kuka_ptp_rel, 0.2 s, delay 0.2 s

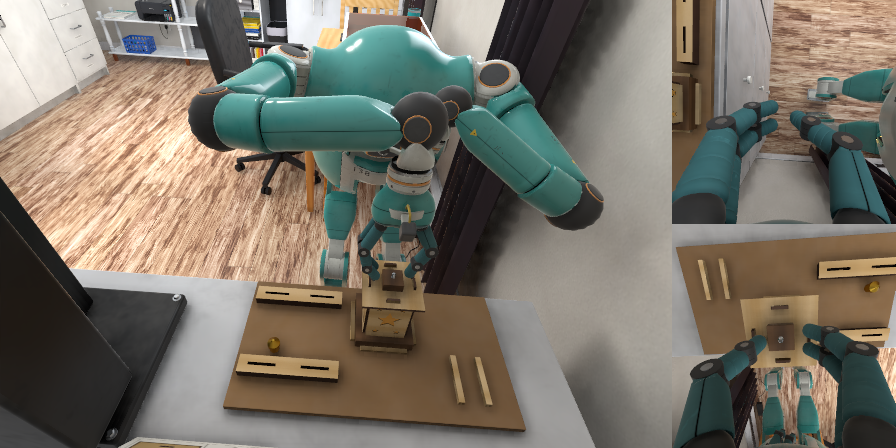R joints 118 41 -66 93 -94 98 -11, 533 -8 178, 19 0 -98, -2 -100 0, 40, tips 0 -28 145, 12 28 147, -12 29 146. L joints 88 41 -42 144 82 -98 112, 296 4 130, 3 -38 -93, -100 0 -3, 12, tips 0 15 146, 12 -14 147, -12 -14 147. Torso joints 375. Camera 895 -103 600, -74 0 -68, -4 100 4

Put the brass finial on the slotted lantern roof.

R: PTP_REL {A1 -2.52, A2 4.23, A3 0.49, A4 -0.64, A5 0.72, A6 -0.40, A7 -4.37}
R: GRIP(41.3)
R: SET_index({index_x 0.0, index_y 1.2, index_z 0.0})
L: PTP_REL {A1 -0.01, A2 0.03, A3 0.03, A4 0.06, A5 0.02, A6 0.00, A7 0.02}
